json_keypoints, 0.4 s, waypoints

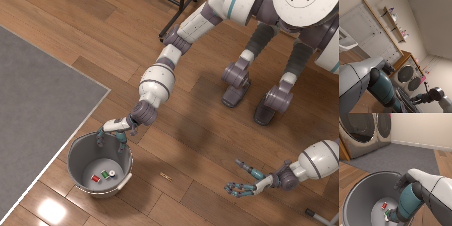R 753 -410 294, 44 13 -89, 16 -98 -7, 69, tips 21 14 153, 30 103 155, 6 103 154. L 586 105 348, 12 -99 0, -95 -12 -30, 119, tips 21 13 152, 30 -130 154, 6 -130 154. Camera 1238 42 1913, -42 -18 -89, -52 85 8
{"right": {"points": [699.6, -426.5, 400.8, 745.4, -366.7, 297.4, 759.9, -454.2, 291.4], "thumb": [21.0, 13.6, 153.3], "index": [30.1, 102.9, 154.7], "middle": [5.8, 102.8, 154.4]}, "left": {"points": [571.6, 224.1, 348.6, 520.7, 96.9, 327.4, 652.3, 113.2, 369.0], "thumb": [21.4, 13.5, 151.9], "index": [29.9, -129.6, 153.6], "middle": [5.8, -130.1, 154.5]}}

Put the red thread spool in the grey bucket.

{"right": {"points": [640.0, -402.3, 474.0, 693.9, -342.2, 371.4, 718.3, -442.2, 377.4], "thumb": [21.1, 7.0, 153.3], "index": [30.1, 109.4, 154.6], "middle": [5.8, 109.3, 154.4]}, "left": {"points": [571.7, 224.0, 348.7, 520.7, 96.8, 327.5, 652.3, 113.0, 369.0]}}
